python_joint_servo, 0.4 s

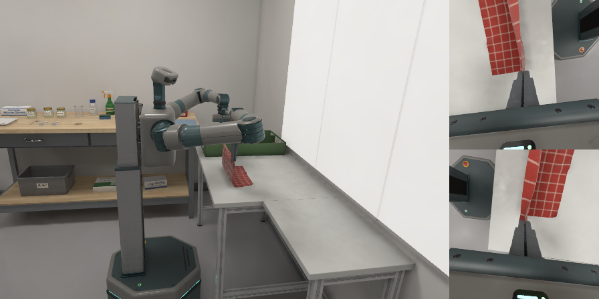R joints 106 38 -92 129 103 -80 1, 447 -103 958, 0 14 -99, 100 -1 0, 2. L joints 107 53 -91 130 107 -85 -13, 449 207 976, 1 -14 -99, -100 1 -1, 2. Torso joints 611. Base. Camera 43 -1658 1536, 21 93 -31, 98 -21 4
right.servo_j([1.843, 0.659, -1.613, 2.256, 1.805, -1.396, 0.024])
right.gripper.move(0.002)
left.servo_j([1.868, 0.930, -1.591, 2.277, 1.869, -1.483, -0.227])
left.gripper.move(0.002)
torso.move(0.611)
base.move(0.000, 0.000, 0.000)

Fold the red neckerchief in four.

right.servo_j([1.788, 0.660, -1.649, 2.388, 1.703, -1.350, 0.151])
right.gripper.move(0.000)
left.servo_j([1.812, 0.964, -1.617, 2.412, 1.793, -1.433, -0.134])
left.gripper.move(0.000)
